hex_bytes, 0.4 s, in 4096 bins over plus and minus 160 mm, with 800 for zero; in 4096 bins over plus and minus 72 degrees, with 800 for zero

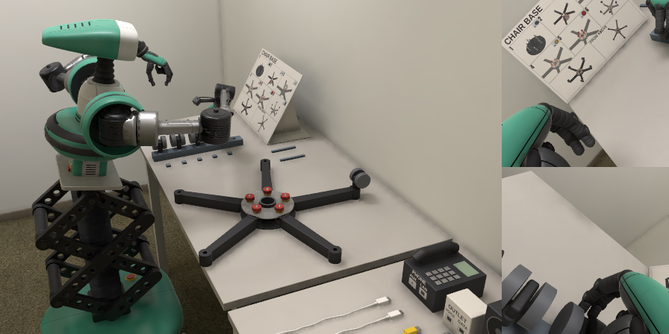R -166 886 2015, 0 100 1, -37 -1 93, 41, tips 15 20 124, 23 75 125, 6 76 125, -10 40 63, -21 39 57. L -404 771 2269, 0 100 1, -99 0 -12, 38, tips 15 -20 124, 24 -74 126, 6 -73 126, -10 -40 66, -22 -39 60. Base. Camera 954, -1 46 89, 100 3 0

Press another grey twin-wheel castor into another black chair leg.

800800800800800800C1F8008008008028018048077F37FC8028117C57FB80B7D58008008008008008009A5800800800800800800800800800800800800800800800800800800
